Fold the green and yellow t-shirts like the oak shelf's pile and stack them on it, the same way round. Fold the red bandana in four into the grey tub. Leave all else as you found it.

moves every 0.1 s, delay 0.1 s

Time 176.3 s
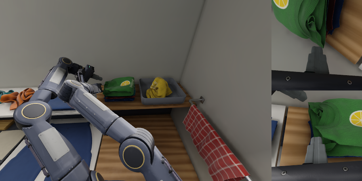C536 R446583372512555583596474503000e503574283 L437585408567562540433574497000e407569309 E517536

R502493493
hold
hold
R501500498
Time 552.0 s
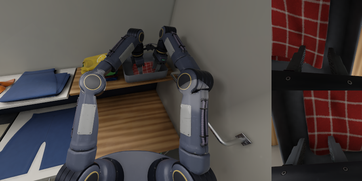C547 R533599391485599500480497598043e553557315 L508599386514599506519503402043e457566322 E500547

hold
hold
R499503498 L499503498
R498507498 L498506498
R497508499 L498508498
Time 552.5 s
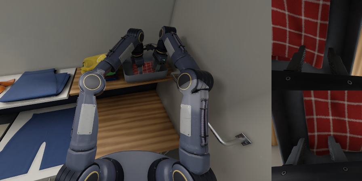C547 R533599391485599500480497598043e553557315 L508599386514599506519504402043e456566322 E500547

R497507499 L498508498499500500500
R498504499
hold
hold
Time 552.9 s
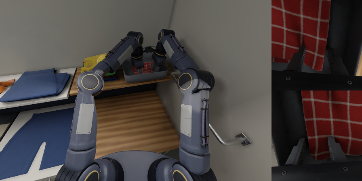C547 R532602392485599500480497598043e554557315 L507602386514599505520503402043e455566322 E500547

hold
R500500498
hold
R500501499 L500501499
R500502499 L500502499
